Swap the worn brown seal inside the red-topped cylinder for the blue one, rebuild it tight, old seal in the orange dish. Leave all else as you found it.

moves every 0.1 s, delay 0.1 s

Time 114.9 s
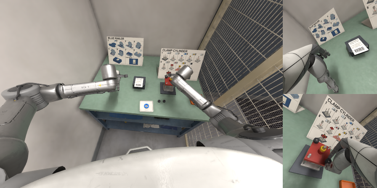C555 R576651394502600499520500598009t516533634i516569635m507547574r489544566e611616293 L459633374500600500518500402104t509510633i525388635m506387635r489387631e387578300

R500499498500442502500t501516495m500500497r500501497
R500499498500444502500t501515495m500500497r500501497
R500500499499447502500t500512497i502487496
R500499499500456502500t500505499i501495499m500500501r500500501
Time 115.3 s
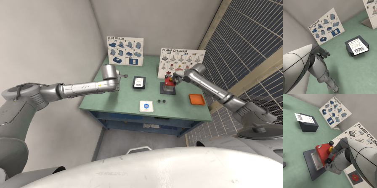C555 R576651394502600499434501575009t516532634i516568635m507547570r489545561e630593297 L458633374500600500518500402104t509510633i525388635m506387635r489387631e387578300

R500498499500467502500t500501500i500501500m500500502
R500499499500491501500t500500499
R499499499499515501500t500499500i500501500e499509494
R499499498500536500500i500501500e492533480
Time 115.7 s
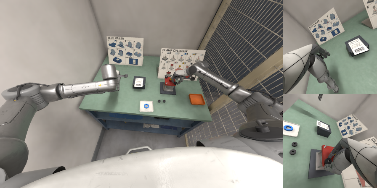C555 R576651393501600500419501559012t515531634i516570636m507547572r489545563e631588300 L459634374500600500518500402104t509510633i525388635m506387635r489387631e387578300

R498498498500549500500t500498500i500502500
R498498499501555500500t500497500i500503500e471550481
R498499500501557499500t500498500i500503500
R499500500501558499500i500502500m500500502r500499503
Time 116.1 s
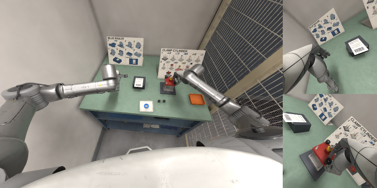C555 R576650394499600499477501597016t515528634i516573636m507547572r489545563e626604292 L458633374500600500518500402104t509510633i525388635m506387635r489387631e387578300

R499499500501558498500t500501500i500498500m499500508r500499508
R499499499500558498500t501505500i500494500
R498499499500556498500t501504500e441518527
R498499499500547498500t501504500i500495499
